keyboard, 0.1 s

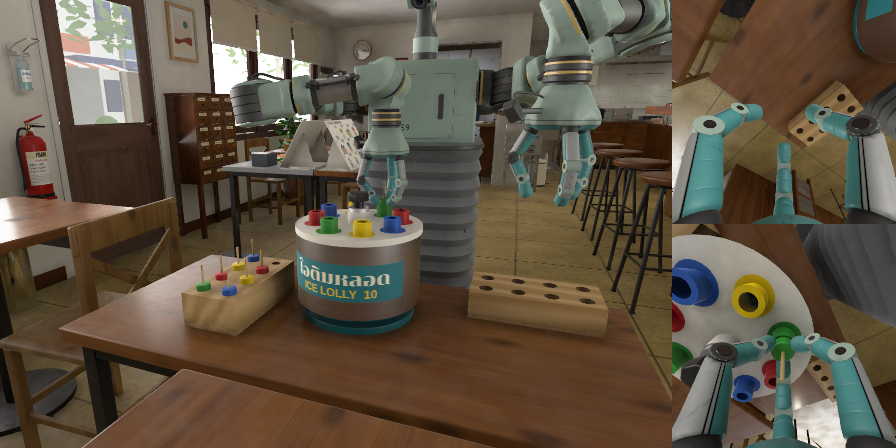R 102 186 917, 0 100 -1, 100 0 9, 20, tips 0 -19 146, 16 8 144, -16 8 145. L 317 120 636, 0 100 0, -78 0 63, 56, tips 0 36 147, 31 -18 147, -31 -18 147. Base. Camera 1129, 0 25 97, 100 1 0

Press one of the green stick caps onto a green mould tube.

R> r6 x15
